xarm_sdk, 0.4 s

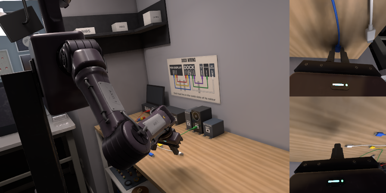R 413 -168 90, 42 13 -90, -30 95 0, 0. L 406 709 18, 5 47 -88, -99 12 0, 17. Base. Camera -85 -836 554, 48 85 -22, 84 -52 -15
right.set_servo_cartesian([412.9, -167.8, 89.6, -179.8, 25.9, -162.6])
right.set_gripper_position(0)
left.set_servo_cartesian([406.4, 709.4, 18.0, 179.9, 28.0, -96.7])
left.set_gripper_position(130)
base.move(0.0, 0.0, 0.0)

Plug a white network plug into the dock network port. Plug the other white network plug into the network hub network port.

right.set_servo_cartesian([412.8, -167.8, 89.6, -179.8, 25.8, -162.6])
left.set_servo_cartesian([406.6, 709.4, 18.1, 179.9, 28.1, -96.7])
left.set_gripper_position(215)
